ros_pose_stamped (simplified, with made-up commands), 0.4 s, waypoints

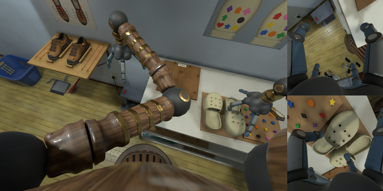R 412 -592 128, 0 0 -100, 22 98 0, 106, tips 0 -63 179, 147 0 157, 0 62 179, -147 0 157. L 634 126 257, 0 0 -100, 0 -100 0, 195, tips 0 110 179, 110 0 179, 0 -110 179, -110 0 179. Base. Camera 100 -3 857, 48 2 -87, 4 -100 0
right_pose: {position: {x: 0.4118, y: -0.5921, z: 0.1277}, orientation: {x: 0.109, y: 0.994, z: -0.001, w: 0.002}}
right_gripper: {position: 0.1056}
right_thumb: {thumb_x: 0.0000, thumb_y: -0.0629, thumb_z: 0.1788}
right_index: {index_x: 0.1465, index_y: 0.0000, index_z: 0.1571}
right_middle: {middle_x: 0.0000, middle_y: 0.0622, middle_z: 0.1786}
right_ring: {ring_x: -0.1465, ring_y: 0.0000, ring_z: 0.1571}
left_pose: {position: {x: 0.6344, y: 0.1256, z: 0.2569}, orientation: {x: 1.000, y: -0.001, z: -0.001, w: 0.001}}
left_gripper: {position: 0.1954}
left_thumb: {thumb_x: 0.0000, thumb_y: 0.1097, thumb_z: 0.1789}
left_index: {index_x: 0.1098, index_y: 0.0000, index_z: 0.1788}
left_middle: {middle_x: 0.0000, middle_y: -0.1098, middle_z: 0.1788}
left_ring: {ring_x: -0.1098, ring_y: 0.0000, ring_z: 0.1788}
base: {forward: 0.0000, left: 0.0000, turn_left: 0.000}

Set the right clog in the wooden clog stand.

right_pose: {position: {x: 0.4081, y: -0.5936, z: 0.1234}, orientation: {x: 0.116, y: 0.993, z: 0.000, w: 0.001}}
right_gripper: {position: 0.1059}
right_index: {index_x: 0.1456, index_y: 0.0000, index_z: 0.1580}
right_middle: {middle_x: 0.0000, middle_y: 0.0626, middle_z: 0.1785}
right_ring: {ring_x: -0.1456, ring_y: 0.0000, ring_z: 0.1580}
left_pose: {position: {x: 0.6345, y: 0.1256, z: 0.2573}, orientation: {x: 1.000, y: -0.001, z: 0.000, w: 0.001}}
base: {forward: 0.0000, left: 0.0001, turn_left: 0.000}
